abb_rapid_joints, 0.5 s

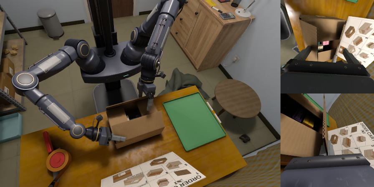R joints 41 67 50 83 11 33 29, 614 -89 135, 35 87 -35, 70 1 72, 3. L joints -6 23 19 110 -43 35 140, 488 69 222, 41 -19 -89, 91 2 42, 110. Torso joints 477. Base. Camera 822 -126 918, -47 23 -85, 34 94 7
T_ROB_R: MoveAbsJ [41.1,66.5,50.1,83.3,11.2,32.5,29.0], vmax, fine, tool0;
T_ROB_R: g_MoveTo 2.9;
T_ROB_L: MoveAbsJ [-6.5,23.3,18.6,109.7,-43.2,35.0,140.2], vmax, fine, tool0;
T_ROB_L: g_MoveTo 110.0;
Set_torso [477.1];
Set_base [0.0,0.0,0.0];

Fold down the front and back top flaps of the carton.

T_ROB_R: MoveAbsJ [41.2,67.0,50.2,82.9,10.8,33.4,28.3], vmax, fine, tool0;
T_ROB_R: g_MoveTo 0.4;
T_ROB_L: MoveAbsJ [-13.1,29.2,5.6,113.8,-60.3,18.9,155.0], vmax, fine, tool0;
T_ROB_L: g_MoveTo 109.8;
Set_base [0.2,0.3,0.0];
